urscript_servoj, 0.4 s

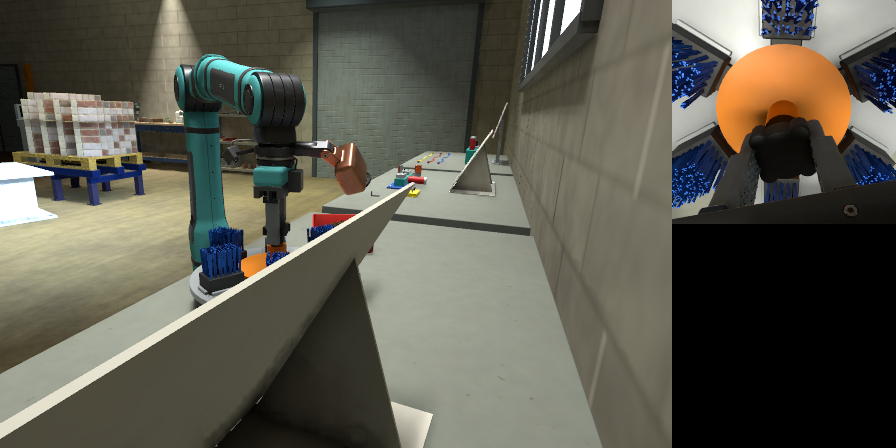R joints 48 -9 108 0 82 -55, 396 -368 123, 0 0 -100, -13 99 0, 38. Camera 642 -1020 331, -20 94 -26, 98 22 2
servoj([0.8335, -0.1649, 1.8826, 0.0009, 1.4243, -0.9598])
rq_move(166)

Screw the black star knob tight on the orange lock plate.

servoj([0.8347, -0.1642, 1.8827, 0.0027, 1.4239, 0.0741])
rq_move(192)
